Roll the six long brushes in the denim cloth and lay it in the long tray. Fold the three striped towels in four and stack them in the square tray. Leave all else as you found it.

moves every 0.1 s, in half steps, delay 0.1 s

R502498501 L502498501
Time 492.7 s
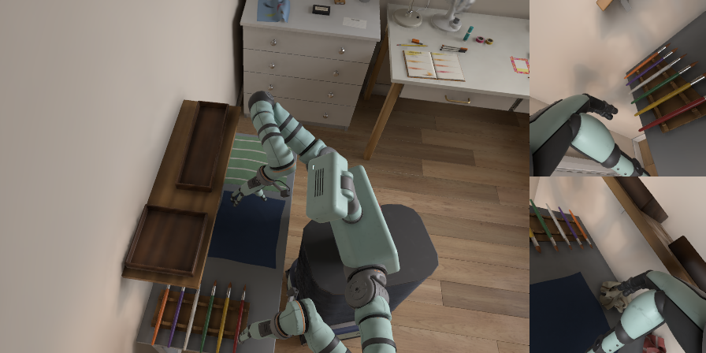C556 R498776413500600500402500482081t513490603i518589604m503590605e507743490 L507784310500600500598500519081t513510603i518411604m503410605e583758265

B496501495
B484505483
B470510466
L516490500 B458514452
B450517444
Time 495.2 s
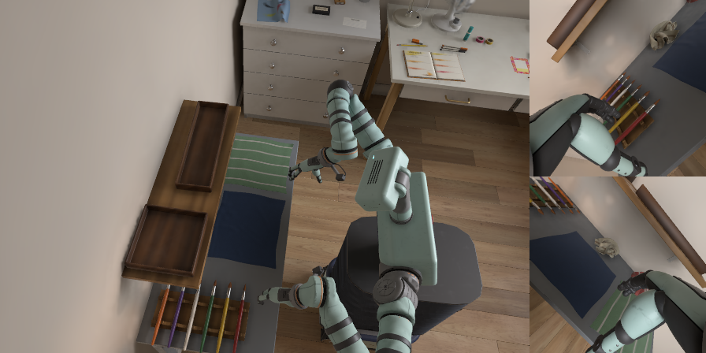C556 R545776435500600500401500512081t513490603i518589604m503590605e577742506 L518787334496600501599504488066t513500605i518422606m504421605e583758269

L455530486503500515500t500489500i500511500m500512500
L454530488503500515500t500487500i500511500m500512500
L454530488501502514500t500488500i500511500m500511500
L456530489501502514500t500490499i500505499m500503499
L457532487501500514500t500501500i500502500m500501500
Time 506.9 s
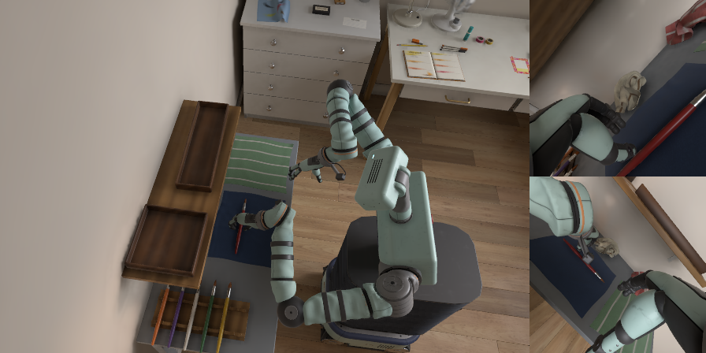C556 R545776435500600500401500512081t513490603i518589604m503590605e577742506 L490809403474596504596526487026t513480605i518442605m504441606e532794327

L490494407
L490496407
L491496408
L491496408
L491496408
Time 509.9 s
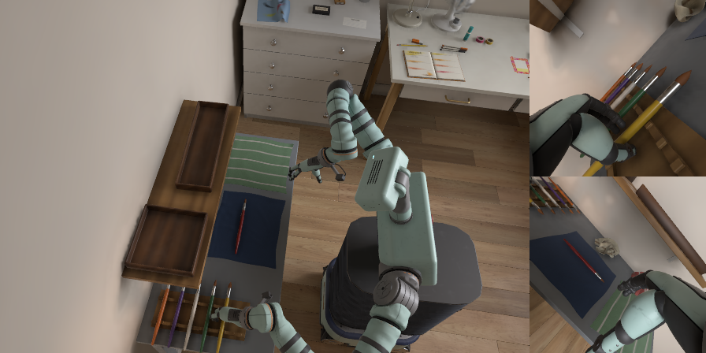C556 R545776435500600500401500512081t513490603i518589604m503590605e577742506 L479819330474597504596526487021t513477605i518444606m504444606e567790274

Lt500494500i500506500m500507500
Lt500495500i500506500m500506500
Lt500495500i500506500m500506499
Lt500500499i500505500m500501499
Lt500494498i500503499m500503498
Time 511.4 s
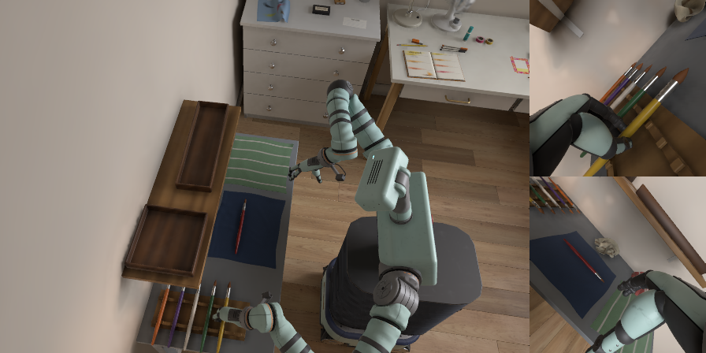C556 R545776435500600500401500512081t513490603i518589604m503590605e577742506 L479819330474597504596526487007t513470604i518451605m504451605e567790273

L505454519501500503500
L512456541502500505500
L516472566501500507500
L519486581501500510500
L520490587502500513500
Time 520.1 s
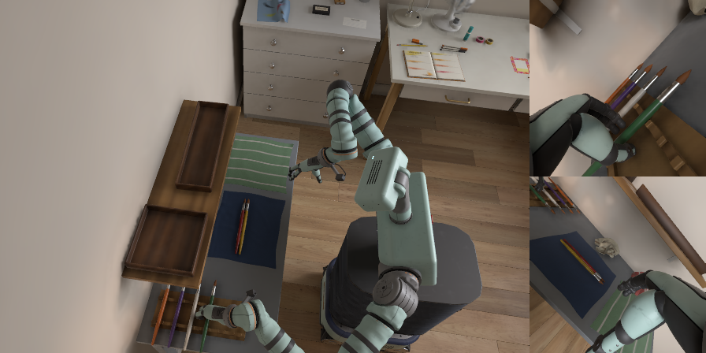C556 R545776435500600500401500512081t513490603i518589604m503590605e577742506 L467819331474596504595527487025t512479604i518442605m504441605e558799282

hold
hold
Lt500497500i500503500m500503500
Lt500495500i500505500m500505500
Li500505500m500505500
Lt500496500i500505500m500506500
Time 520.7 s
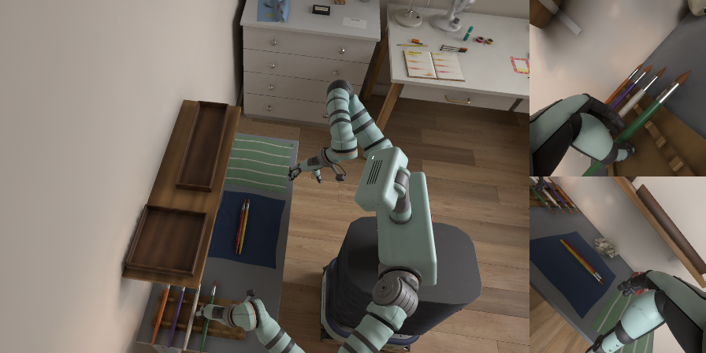C556 R545776435500600500401500512081t513490603i518589604m503590605e577742506 L467819332474596504595527487021t513477604i518445605m504444606e558799282

Lt500496500i500505500m500506500
Lt500496500i500505500m500506500
Lt500496500i500506500m500506500
Lt500501500m500502500
Lt500496499i500503499m500501499
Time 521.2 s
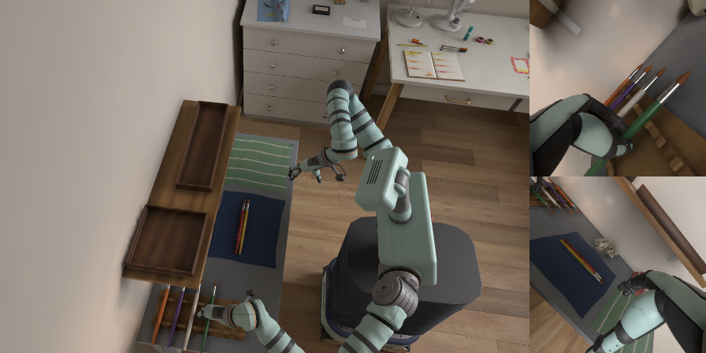C556 R545776435500600500401500512081t513490603i518589604m503590605e577742506 L467819332474596504595527487009t513473605i518451606m504451606e558799282

Lt501491497i499504498m500502498
Lt501487496i499505497m500503498
hold
Li500507497m500504498
hold
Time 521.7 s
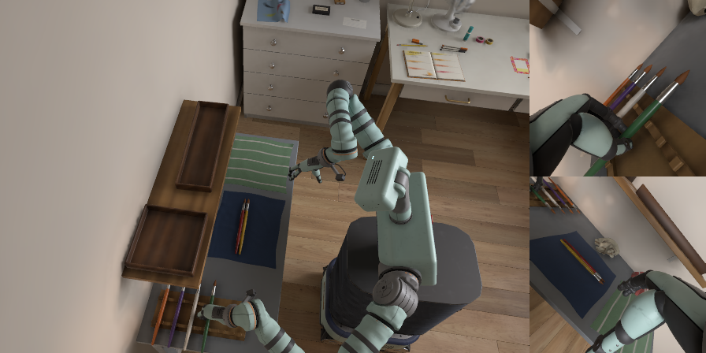C556 R545776435500600500401500512081t513490603i518589604m503590605e577743506 L467819332474596504596527487007t513471604i517452605m503452605e558799282

hold
L502484501
L501470503
L507458513
L512452527501500503500
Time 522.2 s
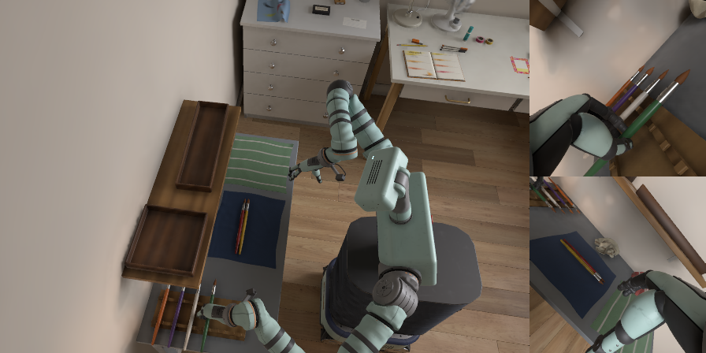C556 R545776435500600500401500512081t513490603i518589604m503590605e577742506 L467816332474596504596526487007t513472604i518452605m503452605e558798282

L521464553501500507500
L530480574501500510500
L534488583502500513500
L535490586500500512500
L535492586501500510500
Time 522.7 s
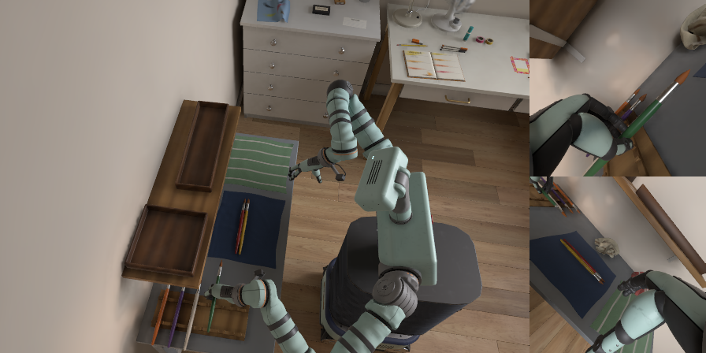C556 R545776435500600500401500512081t513490603i518589604m503590605e577742506 L474809349466594504593534487007t513472604i518452605m503452605e552799288

L534492583503500511500
L534492583501502510500
L534494583501502507500
L534498583
L534498583
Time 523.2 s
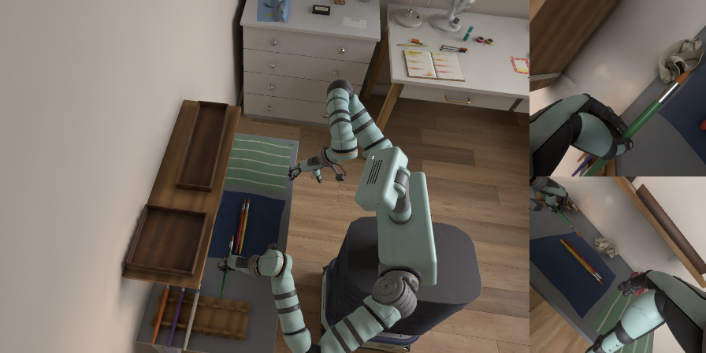C556 R545776435500600500401500512081t513490603i518589604m503590605e577742506 L481808370459591506590542487007t513472604i518452605m503452605e545805299

L533498585502500501500
L531498584e476510576
L532500582e478506577
L534500583e483508580
L532500582
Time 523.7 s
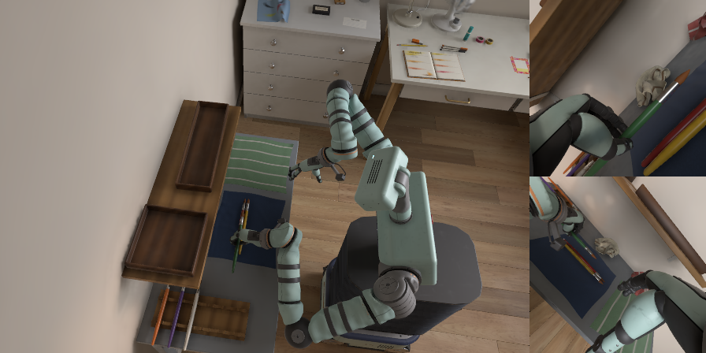C556 R545776435500600500401500512081t513490603i518589604m503590605e577742506 L490808393458590506590543488007t513472604i518452605m503452605e538808320

L533502577
L528518561
L518530542
L509534521e504508509
L504526505e501502494
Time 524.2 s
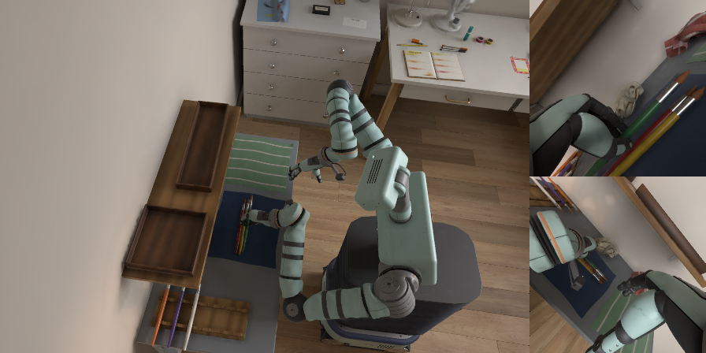C556 R545776435500600500401500512081t513490603i518589604m503590605e577742506 L497813412458591506590543488007t513472604i518452605m503452605e538813337

L502512497
L502502497
hold
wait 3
L502498497
L503498495
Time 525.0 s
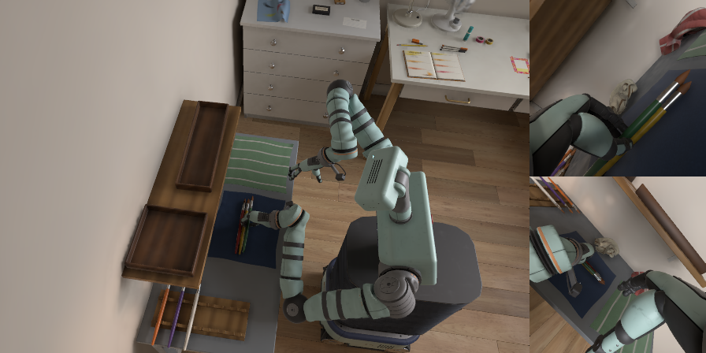C556 R545776435500600500401500512081t513490603i518589604m503590605e577742506 L497817412458591506590543488007t513472604i518452605m503452605e538813337

L502496497
hold
hold
L503502499
L501506498497498501500
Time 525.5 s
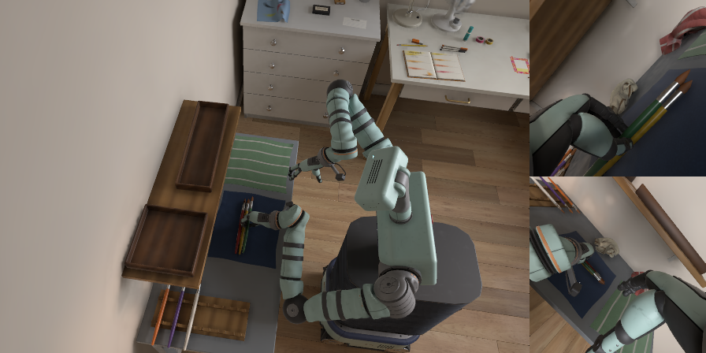C556 R545776435500600500401500512081t513490603i518589604m503590605e577742506 L497817412458590506590543488007t513472604i518452605m503452605e538813336

L501508498
L500506500
hold
L503498499
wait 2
Lt500491497i499505498m500502499
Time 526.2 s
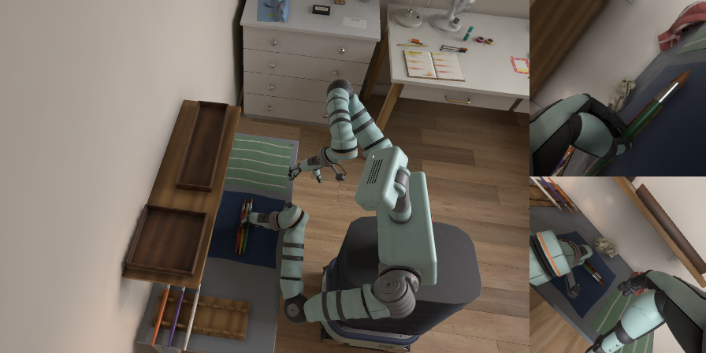C556 R545776435500600500401500512081t513490603i518589604m503590605e577742506 L497819412458590505590543488007t513472604i518452605m503452605e539814336

Lt500497500i500502500m500501500
Lt500501500i500499500m500499500
Lt500501500i500499500m500499500
Lt500502500i500498500m500498500
Lt500502500i500497500m500497500
Lt500506500i500494500m500493500
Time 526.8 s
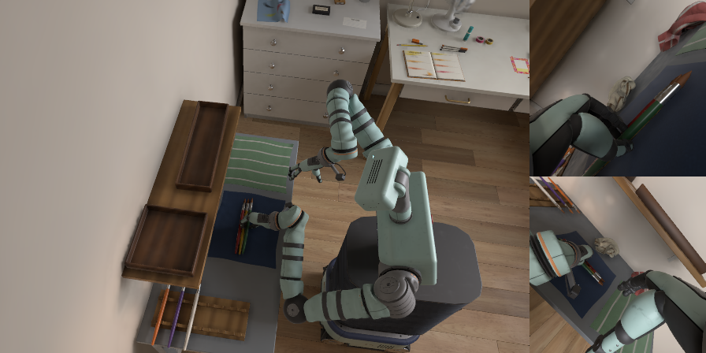C556 R545776435500600500401500512081t513490603i518589604m503590605e577742506 L497819412458590505590543488011t512474605i518450605m503450605e539814336

Li500493500m500493500
Lt500504500i500494500
hold
hold
hold
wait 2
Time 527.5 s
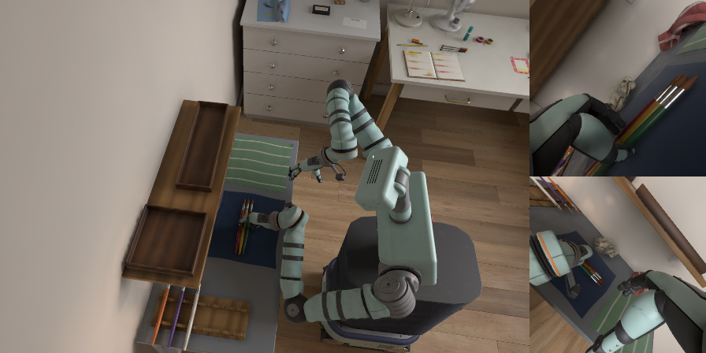C556 R545776435500600500401500512081t513490603i518589604m503590605e577742506 L497819412458590505590543488024t512479605i518443605m503443605e539814336

L504486497i500499500m500499500
L504472493
L503456486
L501448473501502498500e490480485
L488458448502502497500e492478457
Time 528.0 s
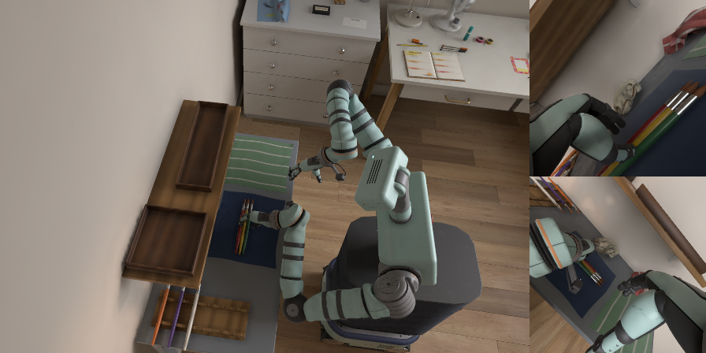C556 R545776435500600500401500512081t513490603i518589604m503590605e577742506 L497813410458591505590542488025t512479605i518442605m503442605e538813337

L474474424501500494500e498482433
L466486413499500493500e504484422
L465492410498500492500e511484419
L465494410498498492500e516484422
L465494410499498493500
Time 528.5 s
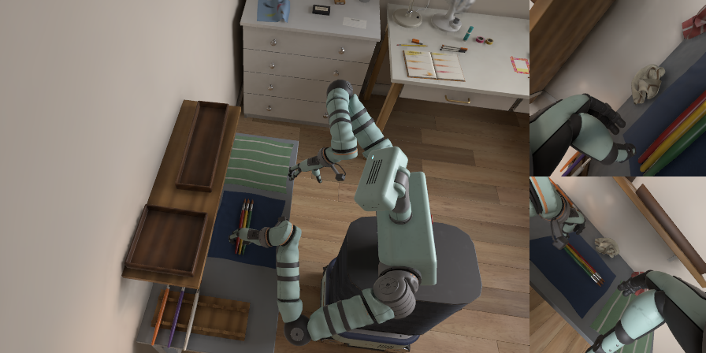C556 R545776435500600500401500512081t513490603i518589604m503590605e577743506 L489808389464593505592536487025t512479605i518442605m503442605e538808319

L465494410499500493500
L464494412498500495500
L459496413497500496500
L453500417
L450502422
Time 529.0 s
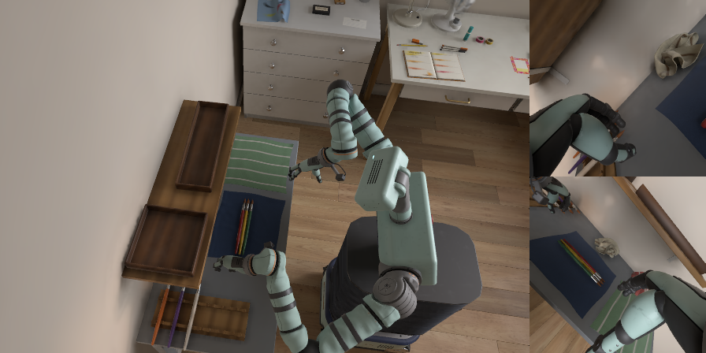C556 R545776435500600500401500512081t513490603i518589604m503590605e577742506 L478808365469595504594531487025t512479605i518442605m503442605e545804301

L449502424
L447500423
L448502421
L449504424
L450508429
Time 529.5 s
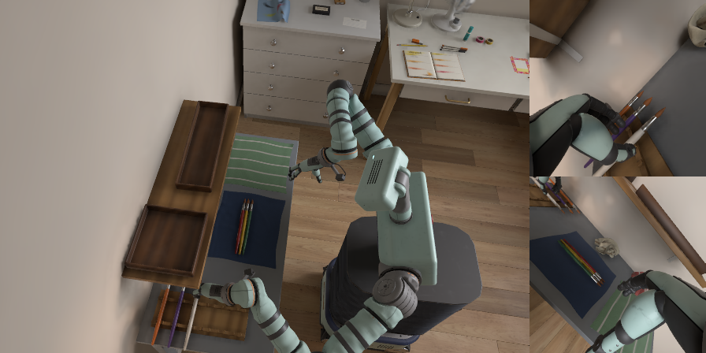C556 R545776435500600500401500512081t513490603i518589604m503590605e577742506 L463809343469595504594531487025t512479605i518442605m503442605e550802292

L463522447
L478538470
L489536487
L497528496
L502514501
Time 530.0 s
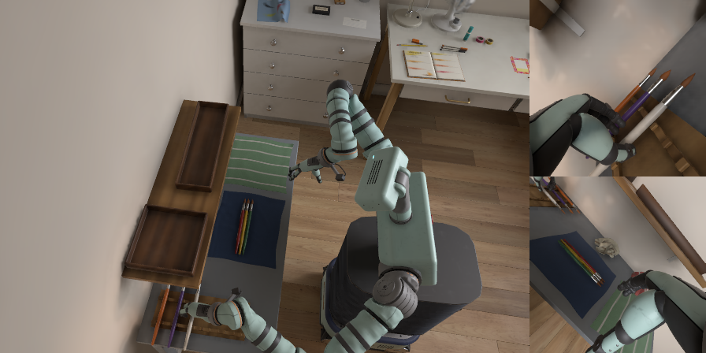C556 R545776435500600500401500512081t513490603i518589604m503590605e577742506 L455818333469595504594531487025t512479605i518442605m503442605e551803291

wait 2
Lt501501500
Lt501497500i500503500m500503500
Lt501495500i500505500m500505500
Lm500505500
Lt500495500i500505500m500505500
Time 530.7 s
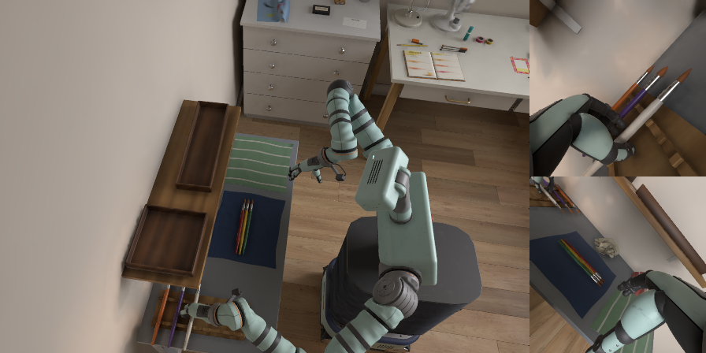C556 R545776435500600500401500512081t513490603i518589604m503590605e577742506 L455819333469595504594531487021t513477605i518444605m503444605e552805291

Lt500496500i500505500m500505500
Lt500496500i500505500m500505500
Lt500495500i500505500m500506500
Lt500500499i500506500m500501500
Lt500496499i500502499m500501499
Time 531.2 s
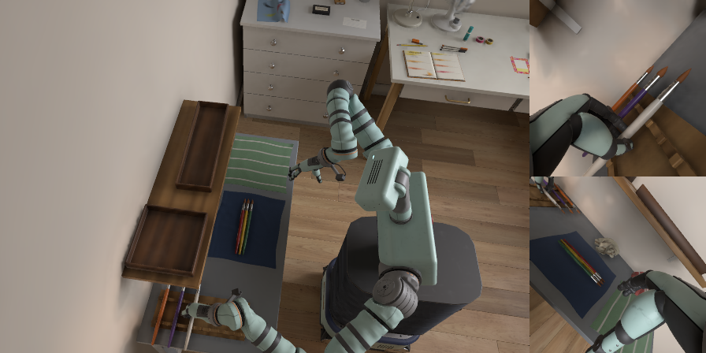C556 R545776435500600500401500512081t513490603i518589604m503590605e577742506 L455819333469595504594531487009t513472605i518450606m503451606e552805291

Lt501491497i499504498m501502498
Lt501487496i499505497m501503498
hold
Li500507498m500504499
hold
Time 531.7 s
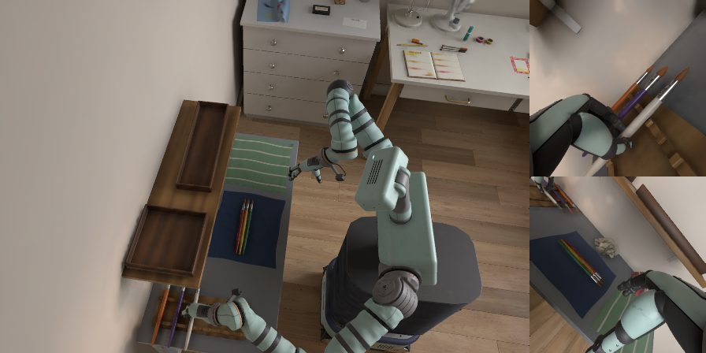C556 R545776435500600500401500512081t513490603i518589604m503590605e577742506 L455819333469595504594531487007t513471604i517451605m504451605e552805291

hold
hold
hold
L503496504
hold
hold
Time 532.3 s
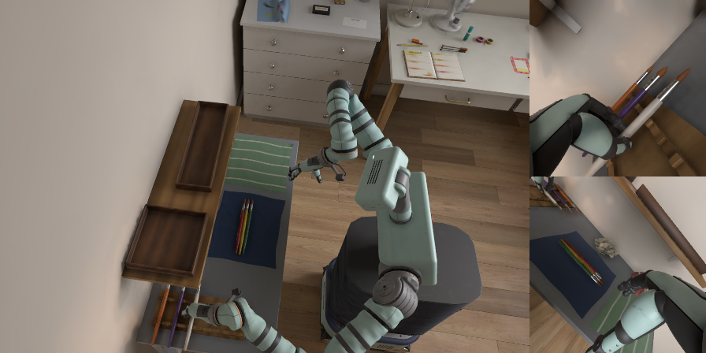C556 R545776435500600500401500512081t513490603i518589604m503590605e577742506 L455819333469595504594531487007t513471604i518451605m503451606e552805291

hold
L503484502
L504470505
L509460517501500498500
L518456533
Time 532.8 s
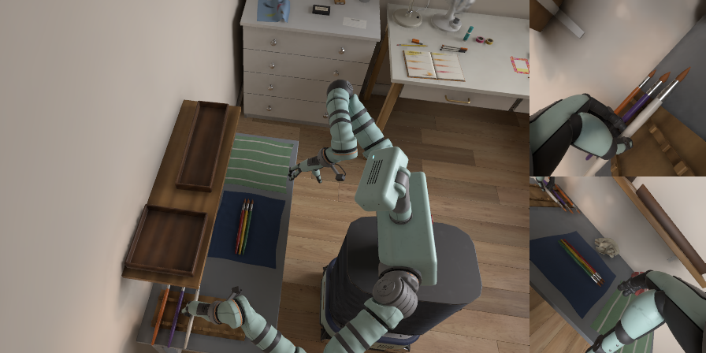C556 R545776435500600500401500512081t513490603i518589604m503590605e577742506 L455815334469595504594531487007t513471604i518452605m503451606e551803291

L532466554500500496500
L541480571498500495500
L544484577498500495500
L544486577498500495500
L544488577501500494500
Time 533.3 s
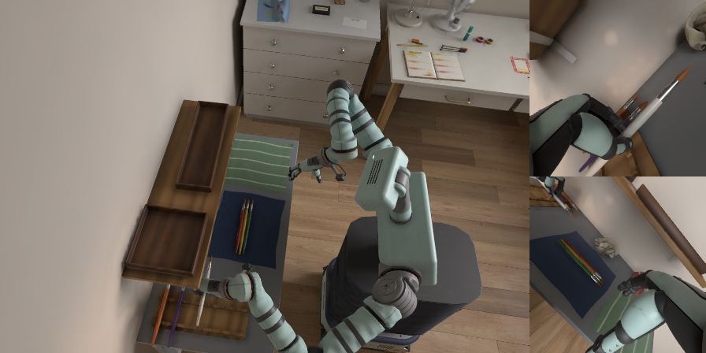C556 R545776435500600500401500512081t513490603i518589604m503590605e577742506 L464809351473596503595527487007t513471604i518452605m503451606e547801295

L544490577501500494500
L541490578499500493500
L539492579499500493500
L537496582498500492500
L534498583499502490500
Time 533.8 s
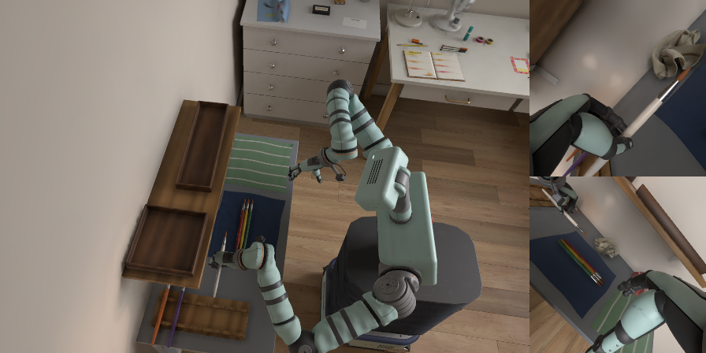C556 R545776435500600500401500512081t513490603i518589604m503590605e577742506 L475808372479598503597521487007t513471604i518452605m503451606e540801306

L532498582499502490500
L533498580500500491500
L535498581500500491500
L533498580499500490500
L533498580499500490500
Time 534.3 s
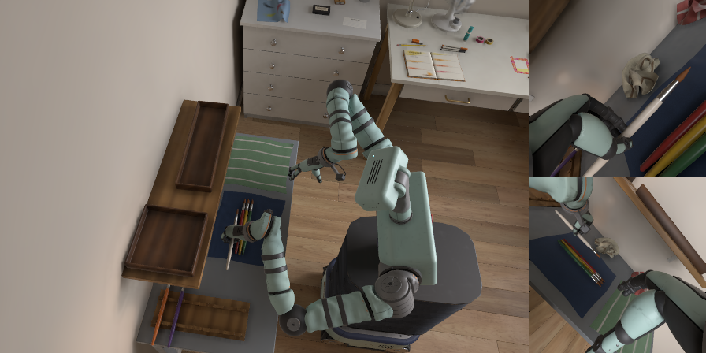C556 R545776435500600500401500512081t513490603i518589604m503590605e577742506 L484808395488599502598512487007t513471604i518452605m503451606e534799324

L534500578500500491500
L529510567501500494500
L520522550500502496500
L513524526
L508522507
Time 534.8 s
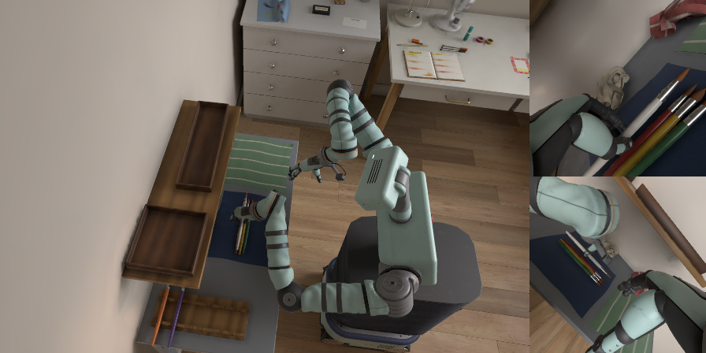C556 R545776435500600500401500512081t513490603i518589604m503590605e577742506 L491812413494600501599506486007t513471604i518452605m503451606e532798341

L502512497
L502502497
hold
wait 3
L502498497
hold
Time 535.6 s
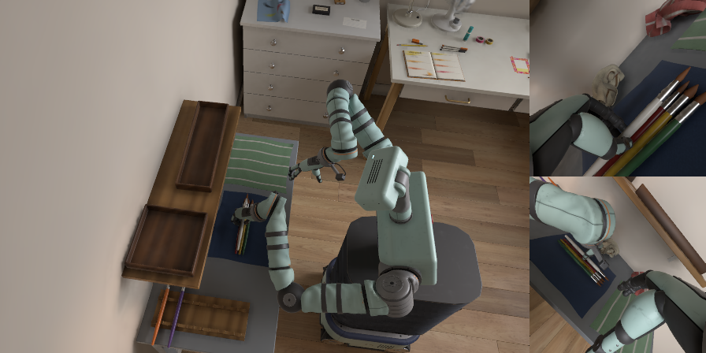C556 R545776435500600500401500512081t513490603i518589604m503590605e577742506 L492815413494600501599506486007t513471604i518452605m503451606e533800341

L502496497
hold
hold
L503500499498498499500
L503506499
L503508499
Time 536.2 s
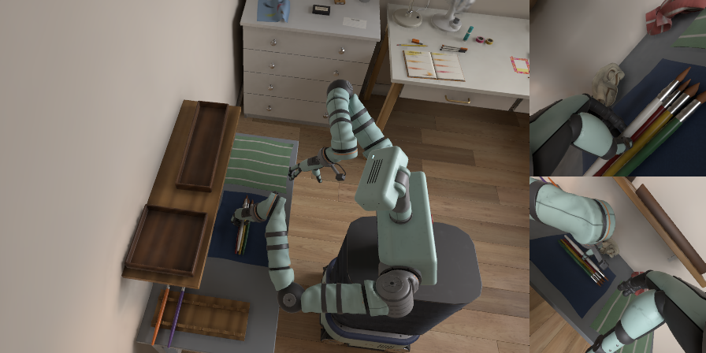C556 R545776435500600500401500512081t513490603i518589604m503590605e577742506 L491816413495600500599505487007t513471604i518452605m503451606e533800341

L501508498
hold
L504498497
hold
hold
